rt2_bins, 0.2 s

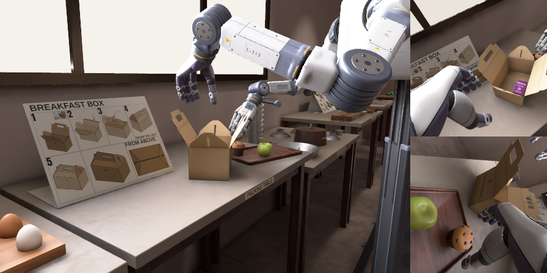R 466 -189 897, 36 -2 -93, 17 98 5, 89, tips 15 -5 124, 21 99 126, 4 98 125, -13 99 121, -28 99 105. L 566 262 1081, -16 -31 -94, -75 65 -8, 59, tips 15 -10 125, 21 -84 126, 4 -84 125, -12 -85 122, -27 -87 109. Base. Camera 457 1116 1138, 12 -97 -19, -99 -12 0

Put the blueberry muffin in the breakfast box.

0 124 130 117 128 128 128 35 128 135 129 128 126 128 128 127 128 129 124 128 128 126 128 128 128 128 128 128 128 97 128 128 128 128 128 128 128 128 128 128 128 128 128 128 128 128 128 128
